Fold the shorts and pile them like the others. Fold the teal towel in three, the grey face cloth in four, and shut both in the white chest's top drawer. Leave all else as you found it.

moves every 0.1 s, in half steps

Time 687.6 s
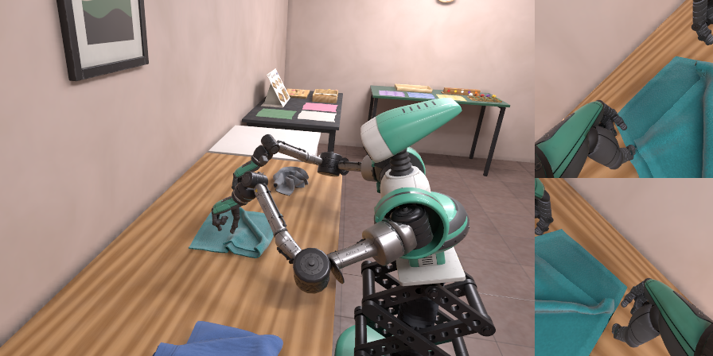C523 R485666597505600500400505506019t515523625i515571625m507543574r490540566l478539560e573647639 L473668537500600500594500467017t515476624i515431626m506456574r490459566l479461560e535654462

R477492507500502508500t501511497i501488497m500500498r500501498l501500498 L470486502
R477496507500502508500t500504499i500497499m499500500r500501500l501500500 L470486502
R481498506501502506500t500498501i500503501 L476490503500502500500
Ri499506502r500500501l500500501
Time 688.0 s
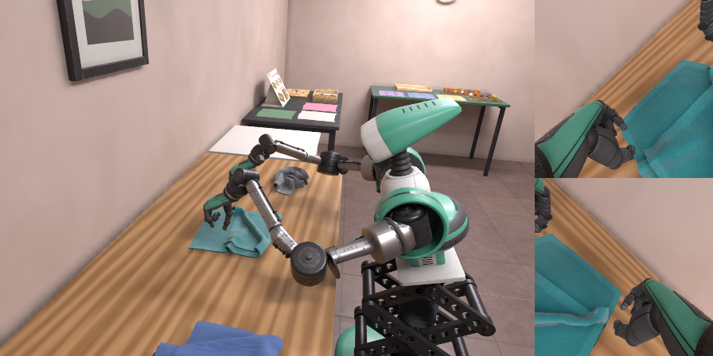C523 R480665599501600500400501508012t515528624i516566624m506543574r490541566l479539559e573647638 L467665538500600500594499466017t515476624i515431626m506456574r490459566l479461560e534652465

Rt500496501
Rt500499500
R502498500
R498500500 L498500498
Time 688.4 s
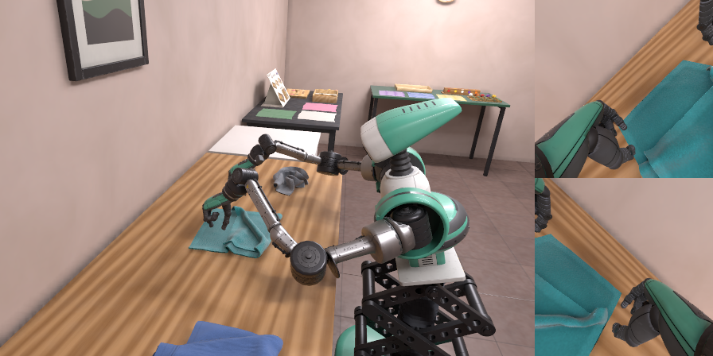C523 R480665599500600500400500508017t515524625i515569626m506543574r490541566l479539560e573647638 L466665538500600500594500466017t515476624i515431626m506456574r490459566l479461560e533651465

R484502499 L487504497500498500500
R469504499 L476508495
R461508498500502500500 L468512495500496500500
R457512501 L466514493500496502500
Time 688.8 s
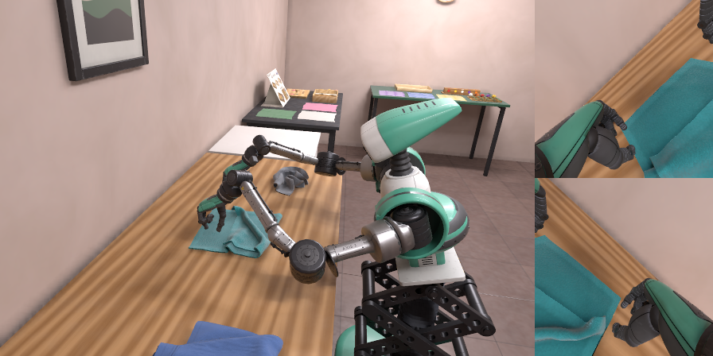C523 R473666599501600500400501508017t515524625i515569626m506543574r490541566l479539560e570646635 L461667537501600500595499468017t515476624i515431626m506456574r490459566l479461560e533651467

R457518501 L465518491500496502500
R461520500500502502500 L468520493500496502500
R465524499 L470522494500496500500
R467526501500502502500 L472522496500496500500
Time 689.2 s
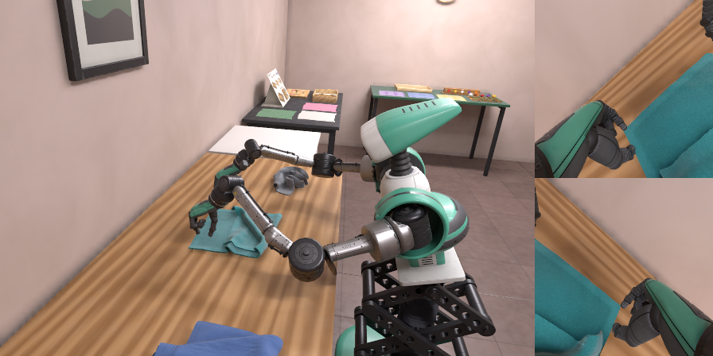C523 R466670599500600500400500510017t515524625i515569626m506543574r490541566l479539560e566646629 L455671535500600500595500470017t515476624i515431626m506456574r490459566l479461560e533651469

R472528502500502500500 L474524495500496500500
R475528499 L478526494500496502500
R480532500 L483528496
R484536499 L485528497
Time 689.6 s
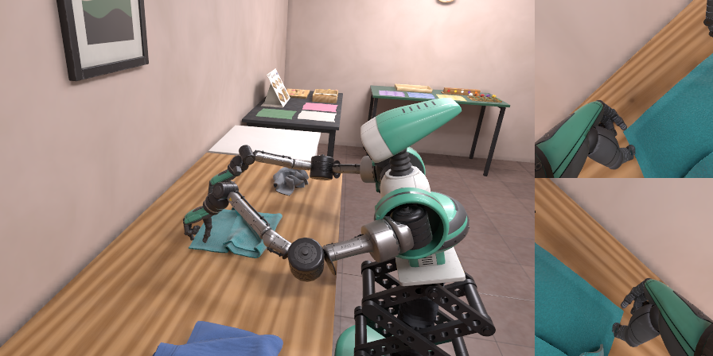C523 R461677599501600500401501510017t515524625i515569626m506543574r490541566l479539560e563647625 L450677535500600500596500472017t515476624i515431626m506456574r490459566l479461560e533652471

R488536503 L487526499
R492534502 L489524498
R496520501 L494516499
hold
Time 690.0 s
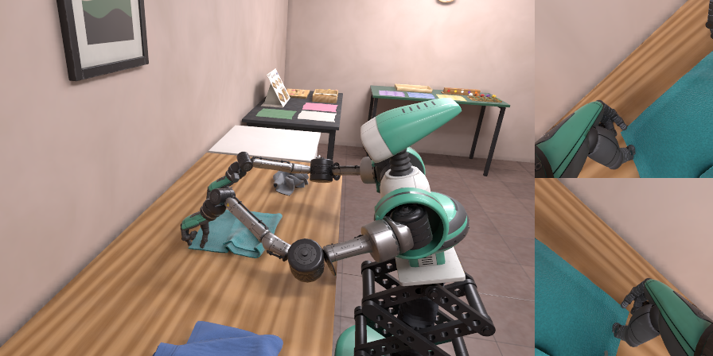C523 R459682599500600500401500510017t515524625i515569626m506543574r490541566l479539560e563649624 L448681534500600500596500472017t515476624i515431626m506456574r490459566l479461560e533654472

R500498500 L502498500
hold
hold
R500502500 L500502500
R502506500 L500506500
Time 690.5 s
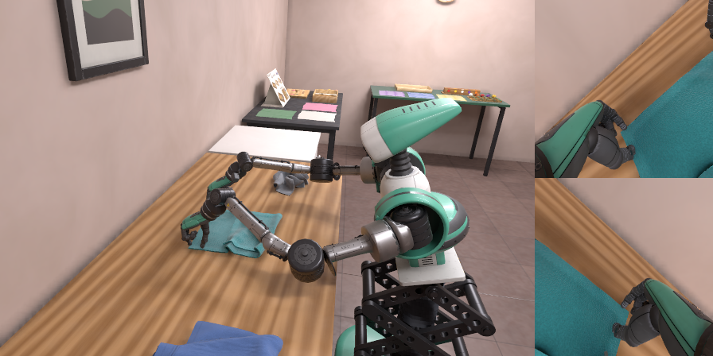C523 R459682599500600500401500510017t515524625i515569626m506543574r490541566l479539560e563649624 L448681534499600500596501472017t515476624i515431626m506456574r490459566l479461560e533654472

R502508500 L500508500
R500508500 L502508500
R500508500 L502508500
R500510500 L500508500
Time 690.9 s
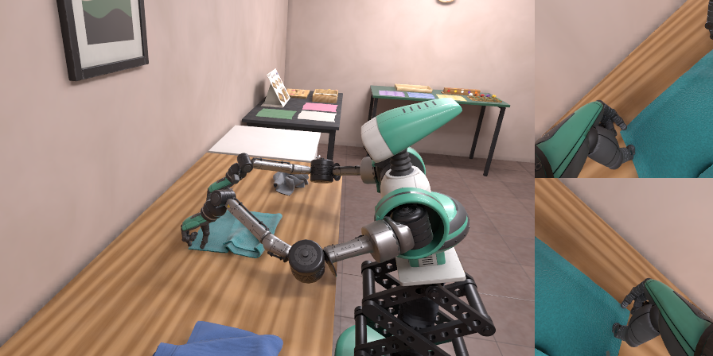C523 R459684599500600500401500510017t515524625i515569626m506543574r490541566l479539560e563650623 L448682534499600500596501472016t515475624i515431626m506456574r490459566l479461560e533655471

R500508500500502500500
hold
Lt500501500
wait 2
L500506500
hold
Li499500500
Rt501499500
Ri500501500 Lt501502501
hold
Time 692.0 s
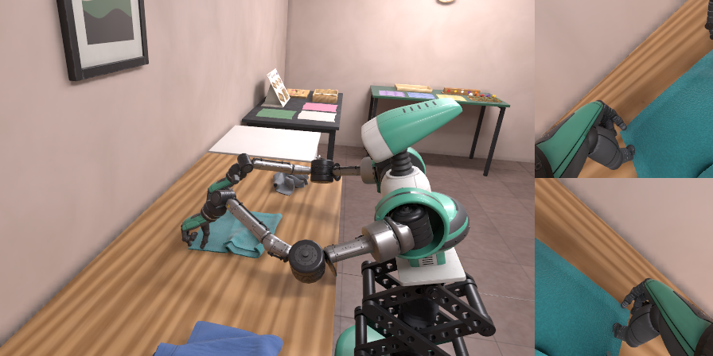C523 R459684599500600500401500511017t515524624i515569625m506543574r490541566l479539560e563650623 L448682534499600500596501472017t515476625i515431625m506456574r490459566l479461560e533655471

Rt501502500i500497500 Lt501499501i500503500
Rt500505500i500495500 Lt500495500i500505500
Ri500495500 Lt500494500i500506500
Rt500505500i500494500 Lt500493500i501506500
Rt500505500i500494500 Lt501494500i501506500
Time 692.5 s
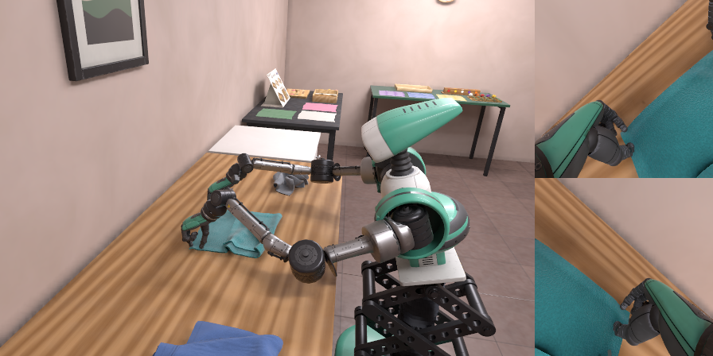C523 R459684599500600500401500511012t515528625i515565626m506543574r490541566l479539560e563650623 L449682534499600500596501472010t515471625i515435626m506456574r490459566l479461560e533655471

Rt500505500i500494500 Lt501494500i501507500
Rt501505500i501493500 Lt501493499i501507499
Rt501506500i501493500 Lt500493499i501508499
Rt500507499i501492499 Lt500494500i501507500
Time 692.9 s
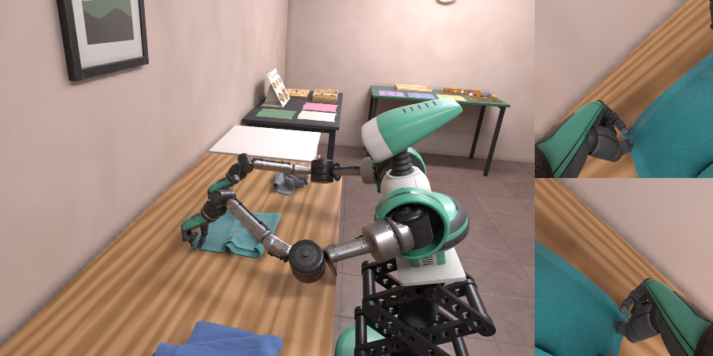C523 R459684599499600500401499511006t515531625i516559627m506543574r490541566l479539560e563650623 L449682534499600500596501472000t515464625i516442626m506456574r490459566l479461560e533655471

R500508502t500508499i501491498 Lt500495500
Rt500508499 Lt500494500i501508499
Rt502515495i503484494m501500499r500500499l500500499 Lt500492499i501509497
R498508500t503529488i506472486m501500497r500500497l500500497 Li501505499
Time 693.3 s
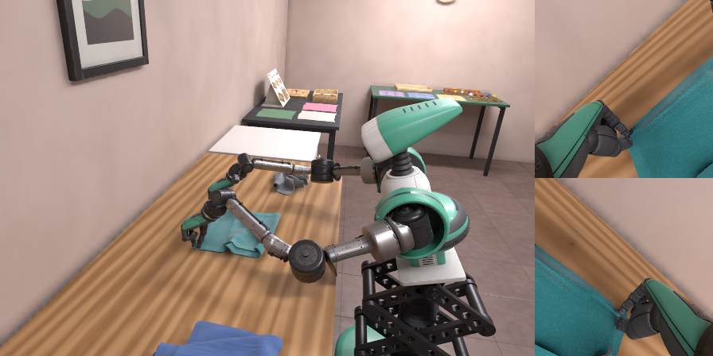C523 R459683599500600500401500511000t515535625i516553626m506543574r490540566l479539559e563650624 L449682534499600500596501472000t515462626i516446626m506456574r490459566l479461560e533655471

Rt505537480i508463478l501500497 Lt501483494i503517494m500500499r500500499l500500499
Rm500500497r500500497 Lt503469485i506530485m500500497r500500497l500500497
Ri508464478m500500497r500500497l501501497 Lt505460477i509540475
R500508502t505536481i508464478m500500497 Lt505461478i508538476m500500497r500500497l501499497
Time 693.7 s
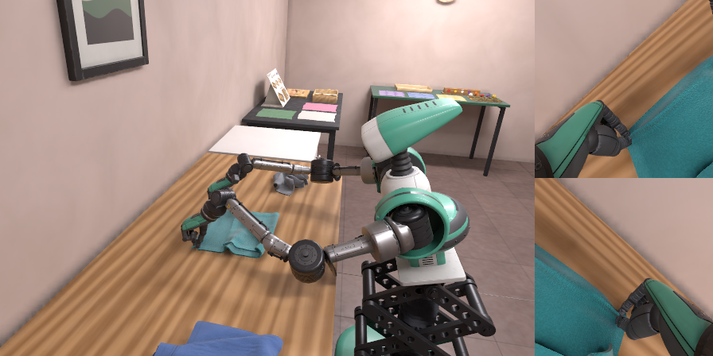C523 R459683599499600500401499511000t515537624i516552626m507543570r491540562l479539556e563650623 L449682534499600500596501472000t515459625i517449626m506456571r490459563l478461557e533655472

Ri508463478m500500497r500500497l500500498 Li508537477m500500497r500500497
Rm500500497r499500497l500500498 Lm500500497l501499498
Rm500500497l500500498 Lm500500497r500500497l500500498
Rt505537481i508463477m500500497r500501497l500501498 Lm500500497l500500498
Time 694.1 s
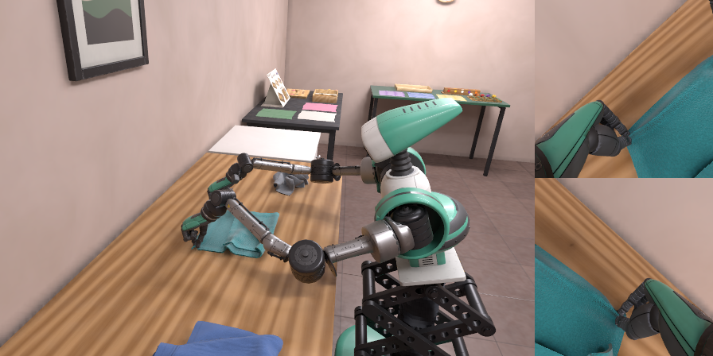C523 R459683599499600500401499511000t515537624i517552626m507543566r490540559l479540553e563650623 L449682534499600500596501472000t515459625i517449626m506456568r490459560l479460554e533655472

Rr500501498 Lm500500497r500499497l500500498
Rm500501498l500501499 Lm500500497l500499498
R500508502r500501499l500501499 L498508498m500500497r500499498l500499498
Ri508462477m500501499 Lm500499498r499499498
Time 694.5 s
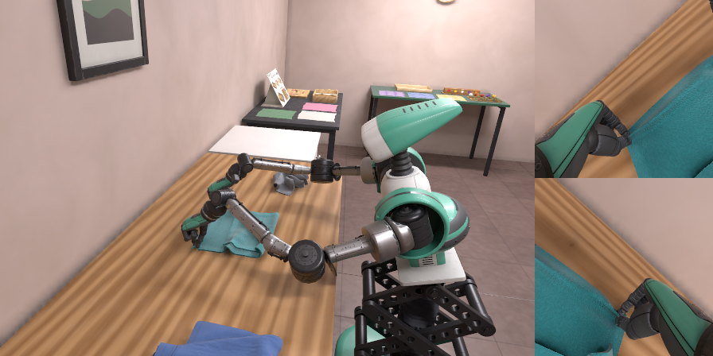C523 R459683599499600500401499511000t515537624i517552626m507544564r490541557l478541551e563650623 L449682534499600500596501472000t515459625i517449626m506456564r490459557l478459552e533655472

Rm500501499r500502499
Lr499499499
Rt505538480
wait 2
R502498502500496500500 L500496500500500502500
R502486502501494504500 L500486500501500504500
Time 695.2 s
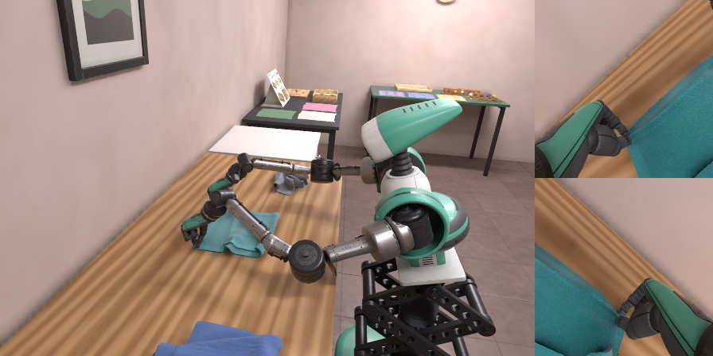C523 R459683599499600500401499510000t515537624i517552626m507545563r490543556l478541551e563650624 L449682534499600500596501472000t515458625i517449626m506455563r490458556l478458551e533655471

R502474502499492506500 L502474500501500506500
R504466501500492508500 L502464498501500506500
R506462501500494508500 L504460499502500508500
R506462501502496508500 L504464499502500508500
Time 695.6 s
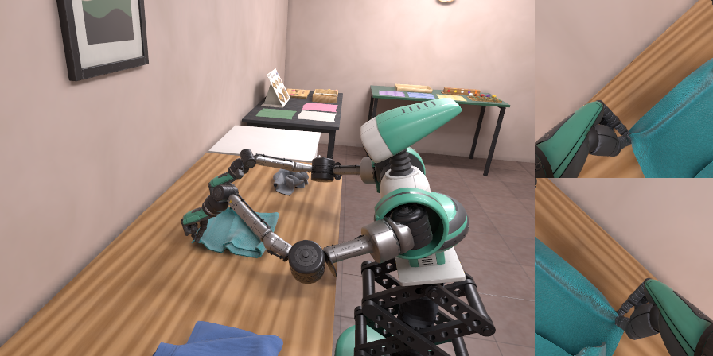C523 R460677599494600500400494505000t515537624i517552626m507545563r490543556l478541551e565649627 L449676534494600501596506472000t514458624i517449626m506455563r490458556l478458551e533654470

R506462499502498508500 L504466499504500507500
R506462499500500508500 L503464497504502507500
R506462501500500510500 L504462499502502510500
R508462500500500510500 L506462499502502510500
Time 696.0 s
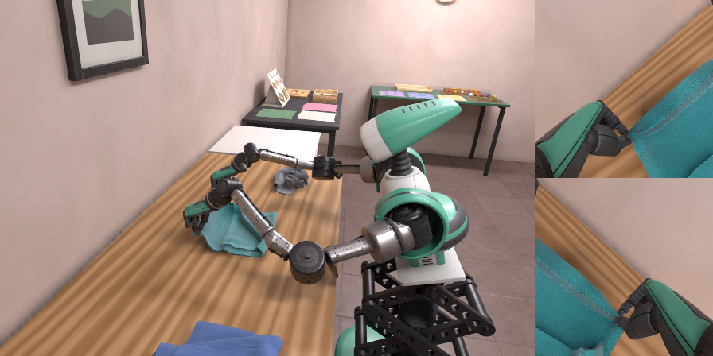C523 R460670599488599500401488504000t515537624i517552626m507545563r490543556l478541551e566648629 L449668534489599503595512471000t514458624i517449626m506455563r490458556l478458551e533653467

R508466498500500510500 L504464499504500509500
R508468498500502508500 L504466499504500507500
R508470498500502508500 L504470499502500508500
R506472499502502508500 L504472499502502508500
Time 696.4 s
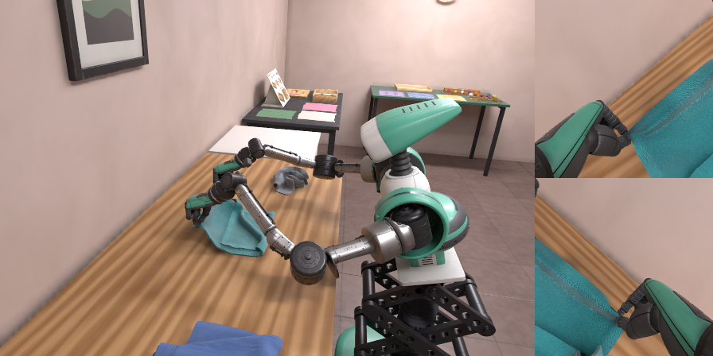C523 R462663599482598500402482505000t515537624i517552626m507545563r490543556l478541551e568648631 L450662534483598505594518471000t514458624i517449626m506455563r490458556l478458551e533652466

R500502500500500500500 L502498500500500500500r500499500
L500496502
hold
hold
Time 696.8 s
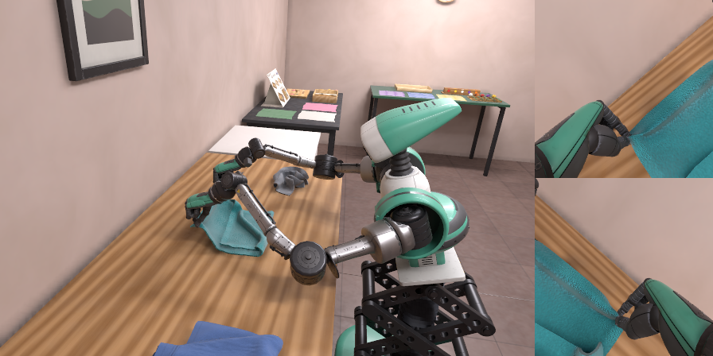C523 R461663599482598500402482505000t515537624i517552626m507545563r490543556l478541551e568648631 L450662534483598506594518471000t511458624i517450625m506455563r490457556l478458551e533652466

hold
hold
hold
hold
